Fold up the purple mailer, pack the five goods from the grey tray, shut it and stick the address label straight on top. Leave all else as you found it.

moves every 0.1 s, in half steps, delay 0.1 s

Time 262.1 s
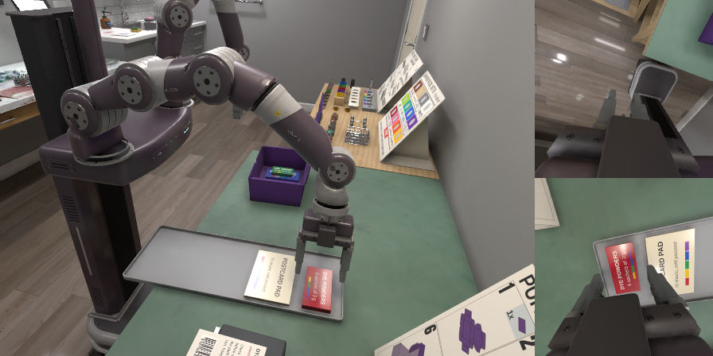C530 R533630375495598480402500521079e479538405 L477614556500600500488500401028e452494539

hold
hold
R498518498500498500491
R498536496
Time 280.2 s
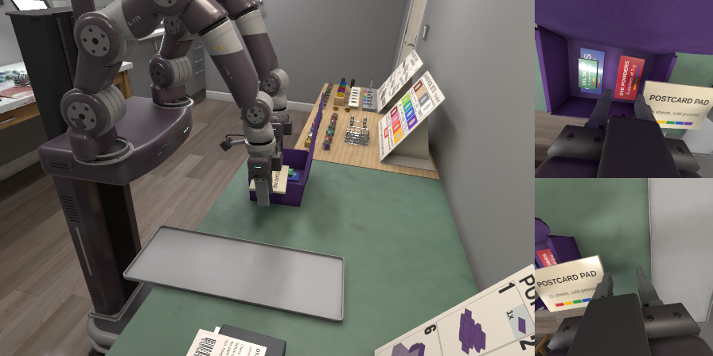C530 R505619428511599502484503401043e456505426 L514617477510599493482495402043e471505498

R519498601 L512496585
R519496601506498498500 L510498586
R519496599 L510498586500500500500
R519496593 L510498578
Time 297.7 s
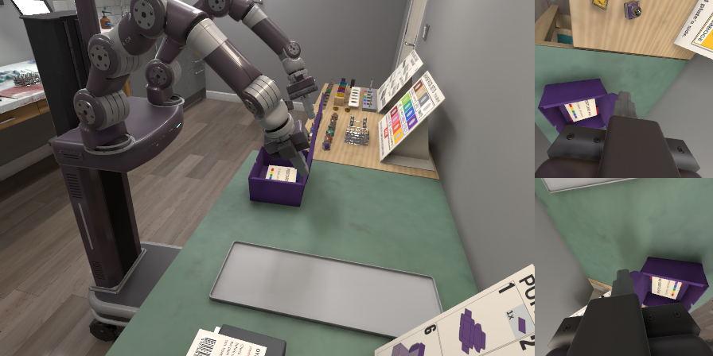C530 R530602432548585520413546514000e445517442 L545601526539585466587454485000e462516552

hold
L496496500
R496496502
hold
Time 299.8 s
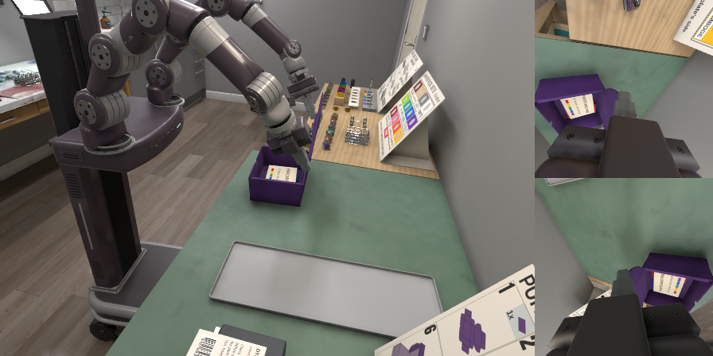C530 R528601437549585521413547514000e444516445 L543600524540585465587453486000e461515550

R467496526508496502500 L461496488494504504500
R468496532508496504500 L459496482494504504500
R470498536506496504500 L461498476494504504500
R476500539506496502500 L464498470494506506500
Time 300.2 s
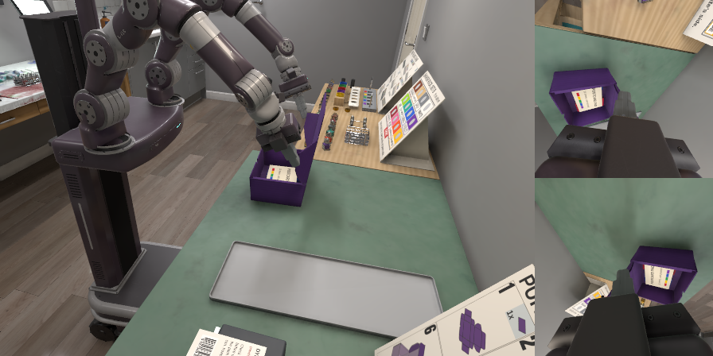C530 R522600441547585525412545514000e441513446 L536599521537584462588455487000e458513550

R480500543508496504500 L466500466494504506500
R486500545508496504500 L472502461494504506500
R492500544508496504500 L478500459494504504500
R500500546506496504500 L486500459494504504500
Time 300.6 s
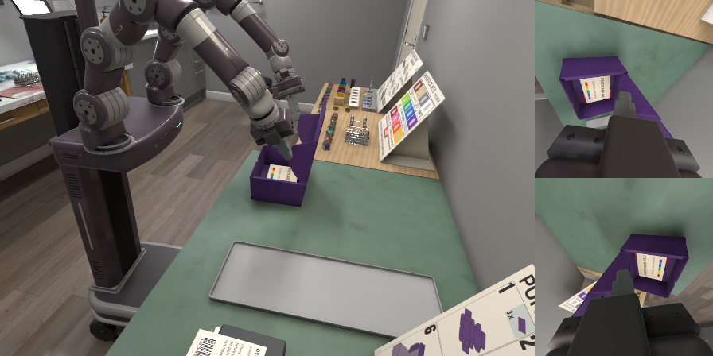C530 R519600450545584530411543514000e438511449 L530599514533584457589458486000e455511548

R504500542506496502500 L492500460494502504500
R505500528 L497500474496502502500
R500500506 L500498494
R494498470498502498500 L504498530502498498500
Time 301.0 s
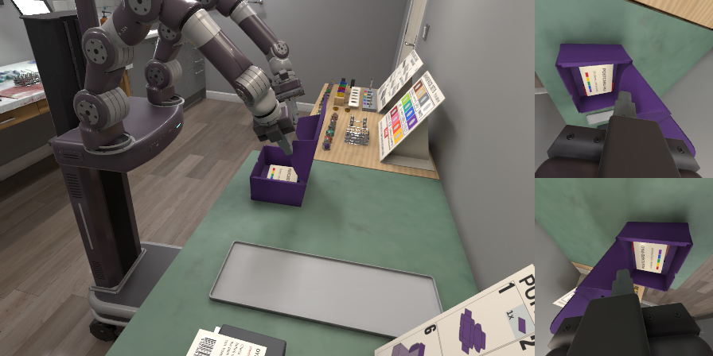C530 R520600457543584534410541514000e439512451 L529599507530584454590459485000e455512546

R489498438492504498500 L511498562506496496500
R494502424490504501500 L520502573510496497500
R506508424488506505500 L530508571512496501500
R525516439488506507500 L543516550512496503500
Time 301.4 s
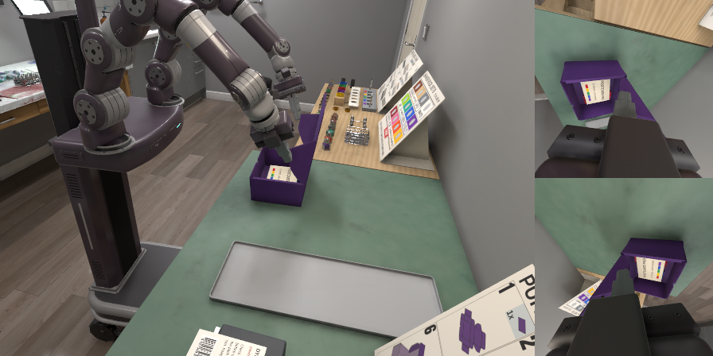C530 R519601444544585529410542514000e439512447 L532599519533585459590459486000e456512550

R542518458492504506534 L551520527510496501534
R549514477496502504500 L552516505506496502500
R546506492498502502500 L546506492502498504500
R526500499498502502500 L524500493
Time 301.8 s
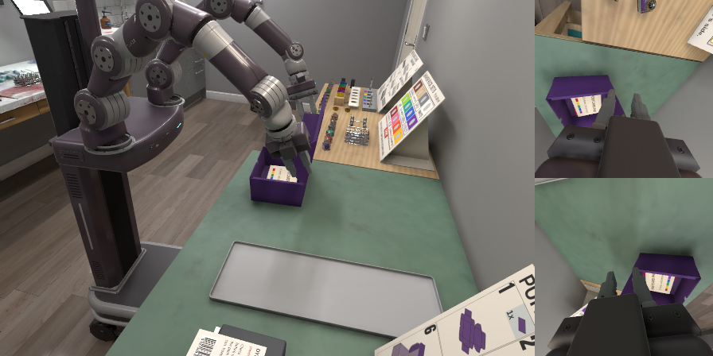C530 R528605437540588524408538514034e447518443 L543603524531589465591462486034e464518550

R506496502498500500500 L506498500
hold
hold
R500500500
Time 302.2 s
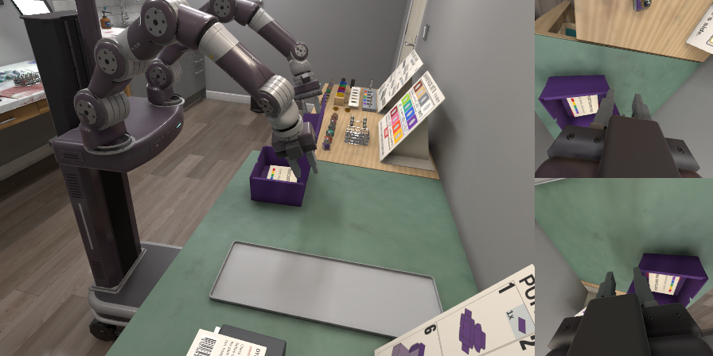C530 R530604437540589523408537514034e449520443 L545603523531589465592463486034e467520550

R500500500
hold
hold
hold
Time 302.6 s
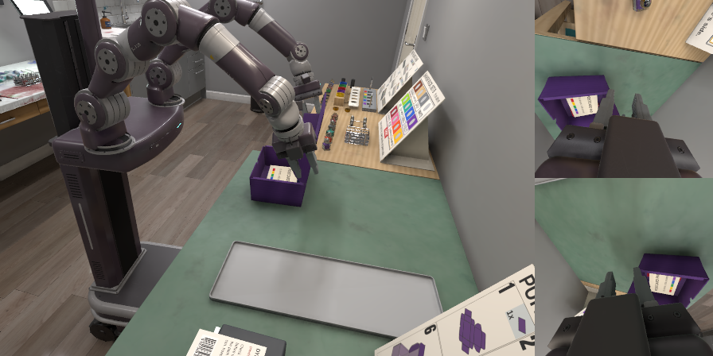C530 R531605437540589523408537514034e449520443 L546603523531589465592463486034e467520550

L498498500
L498496500
R498496500 L496496500
hold
hold
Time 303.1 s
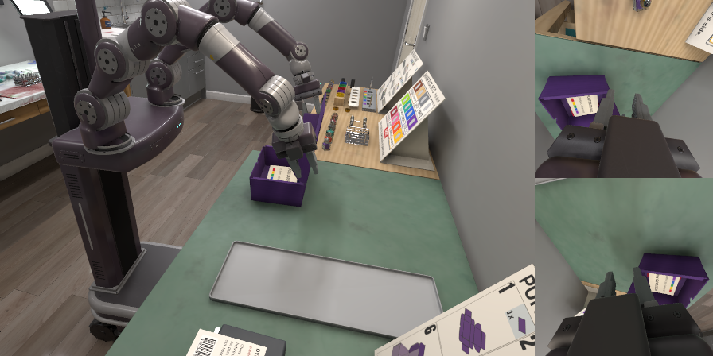C530 R531604437540589523408537514034e449520443 L545603523531589465592463486034e467520550

hold
R505498522508498498500 L501498478492504500500
R512500541514496497519 L500500458486508501519
R514502547518494497500 L496502452482508503500
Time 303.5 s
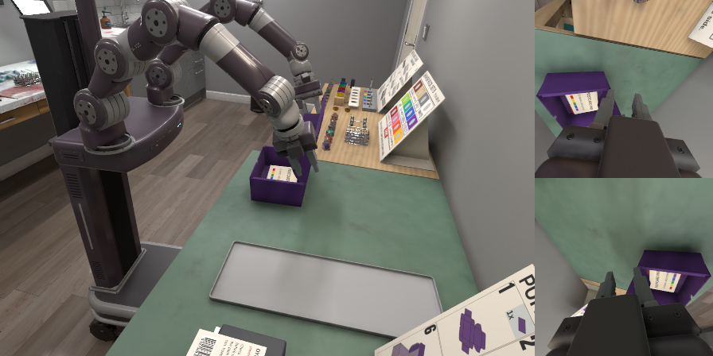C530 R532604440540587527409538515034e449521443 L546603520530587461591462485034e467520550

R510502548520492497500 L494500452480508503500
R506500546520492495500 L492498454480508503500
R504498544518492495500 L490498456482506503500
R504498540 L492498460490504501500
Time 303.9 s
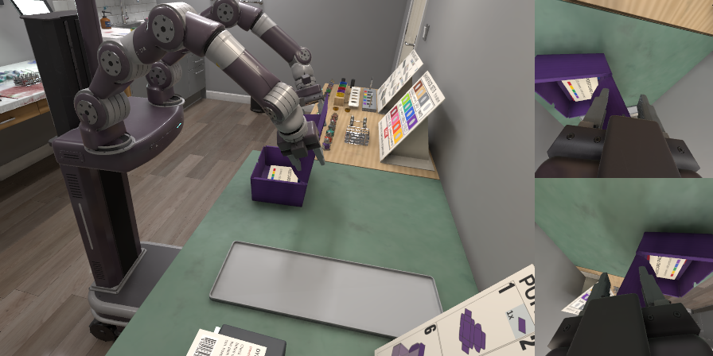C530 R534605450540582541409538515053e452523444 L544603509525582448592463485053e469523548

R502500536 L490500466496502500500
R494500532502500500500 L483500475
R483498529502500500491 L475498481498500500491
R479500527 L473500481
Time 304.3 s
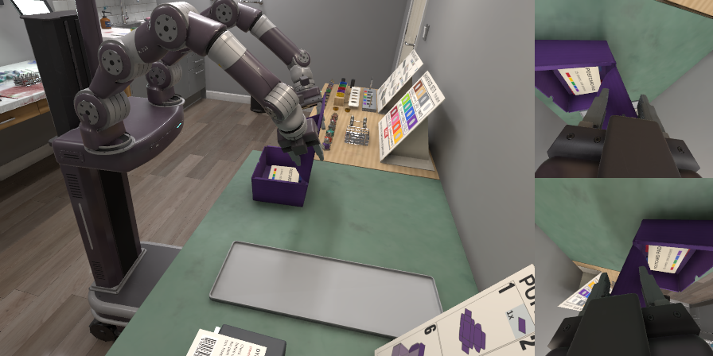C530 R534605456541580544409538516051e452523446 L542603504524580445592463485051e469524546

R479502525500500500489 L473502483500500500489
R481504517 L474504491502500500500
R479506513500498500490 L476504497502500500490
R477506511500498500490 L474506499500500500490
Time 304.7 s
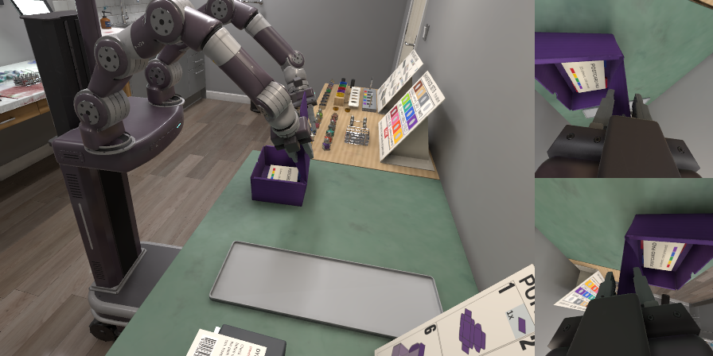C530 R530605460540580544409538516026e450521448 L537604501524580445592463485026e466521545

R476506509498500500490 L476506501500500498490
R484504507498500500490 L484504501502500500484
R492500502500500500495 L494500500500500500492
R496500500500500496500 L496502500500500496495
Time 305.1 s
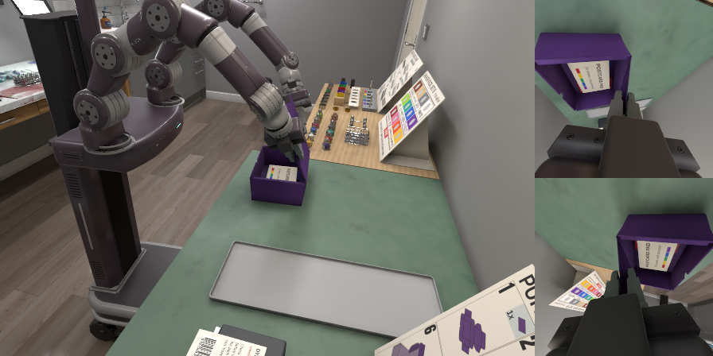C530 R526607462540580544409538515013e448519449 L533605501524580445592463485009e464519545

R494502502499500490500 L494502500499500490495
R488506503497500482500 L488506503497500482500
R480508505495500472500 L482508503495500472500
R476512505494500466500 L476512505494500466500
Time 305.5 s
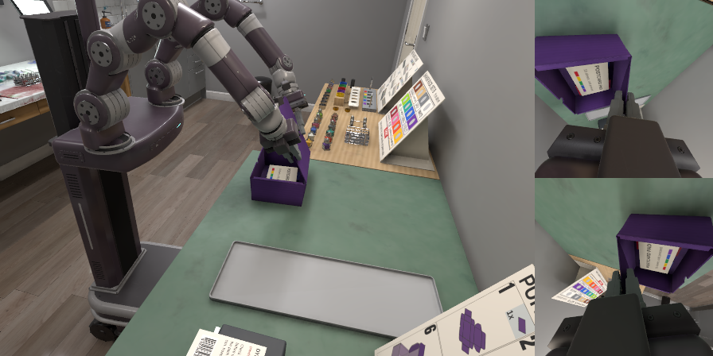C530 R524608462548576543413547514012e446518449 L532606501532576444587452485009e461518545

R474516505494500462504e484502503 L472516505494500464500e470510504
R478518505492500462500 L474518505494500464500
R484516501492500466497 L482518505496500468500
R490508501495500478500 L488512505497498480500
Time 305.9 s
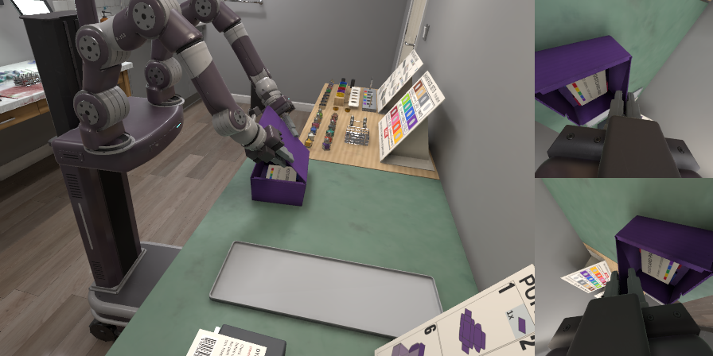C530 R520611463568562540429570511017e441519450 L527609502552561440570430488009e454520546

hold
L498502502500500500500
R498498498500500500497
R498498500500500500496
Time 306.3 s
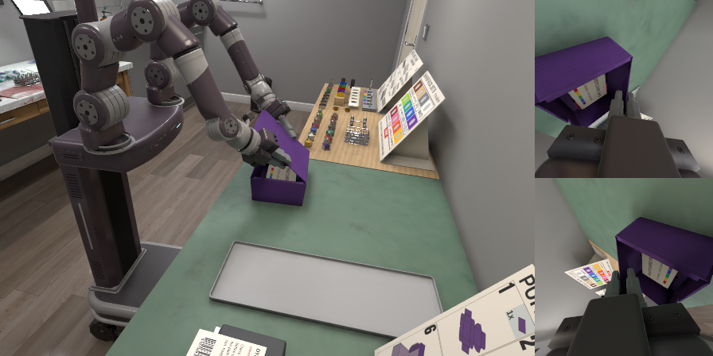C530 R519612463572558539434574510012e440521450 L526610502556558440566425489009e452523546

hold
hold
R494502494500500500519
R489506489500500500523
R489504477
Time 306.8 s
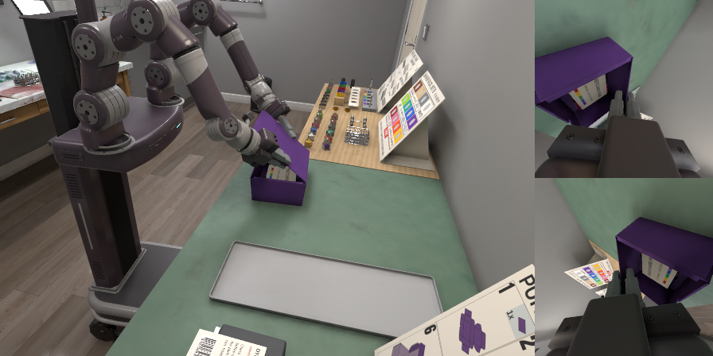C530 R519612462571558539434574510023e440521450 L526610502556558440566425489009e452523546

R490500468500502500500
R490500458498504504500
R487494449494506508500
R481466445497506512500e467474490
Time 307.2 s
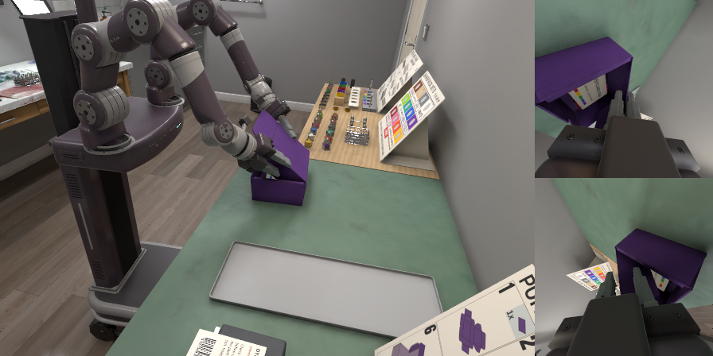C530 R516613455571559537433573511034e439521446 L526610502556558440566425489009e452523546

R475436451501502518466e456462494
R483416485503500520500
R493410526503500520500
R491430567503500520500
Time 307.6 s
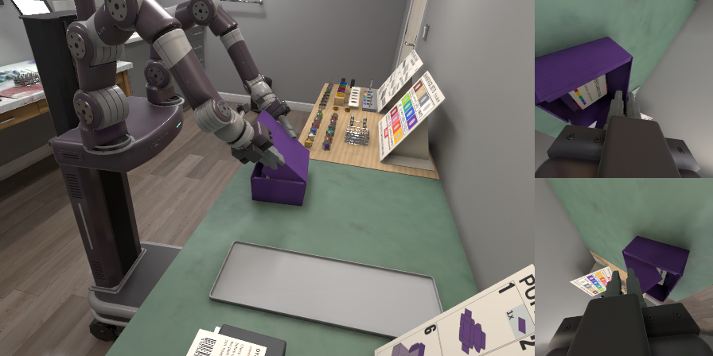C530 R513601446565567536425565513000e431513446 L526610502556558440566425489009e452523546

R487454593505500518500
R483472607505498518500
R482482611505498520500
R480486611505498520500
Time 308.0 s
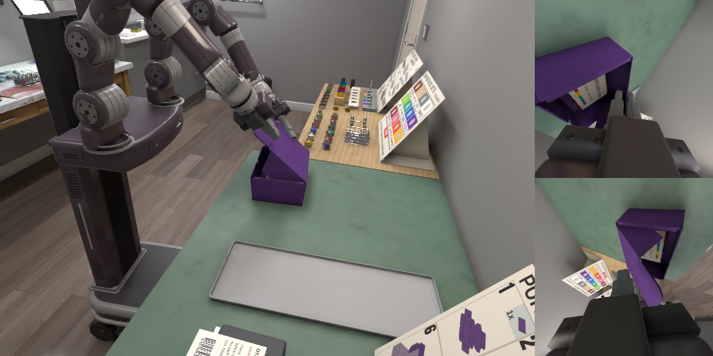C530 R510591464554575538417553514000e425505455 L526610502556558440566425489009e452523546

R479486605505498516500
R487490565505498510500
R495496522
R498498504
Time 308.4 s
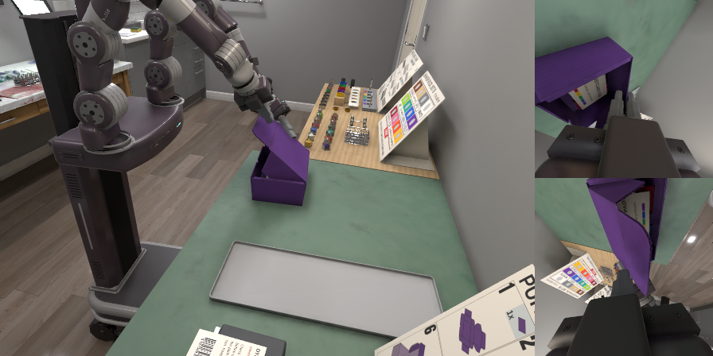C530 R506588484545580539411543515000e423502461 L526610502556558440566425489009e452523546

hold
R498498502500500500500
hold
R490506505
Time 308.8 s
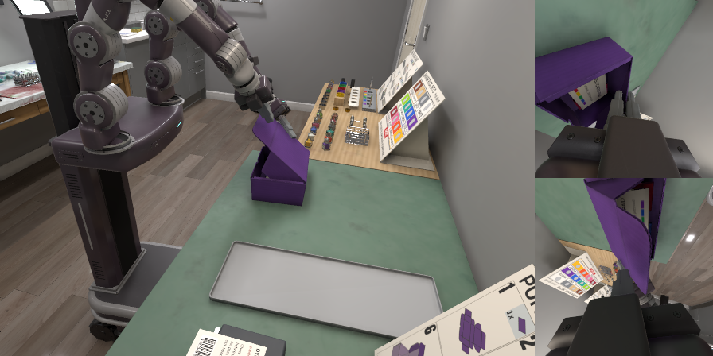C530 R506588484545580540411542515000e423502461 L526610502556558440566425489009e452523546

R478520507500498500500
R474524507500496500500
R476520505
R476522505
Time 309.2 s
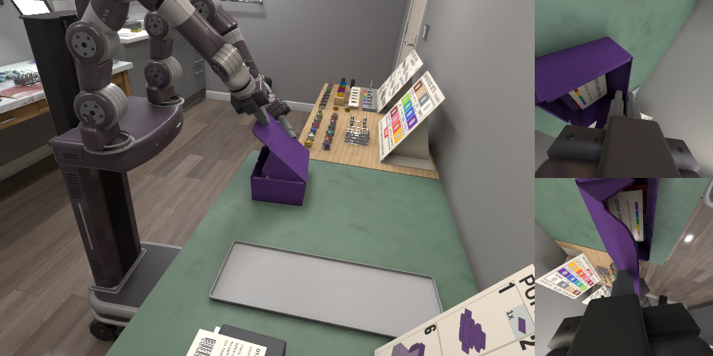C530 R503592485544580541410542514000e423503462 L526610502556558440566425489009e452523546

R476528505 L500498500
R478536503
R482544503
R490548501
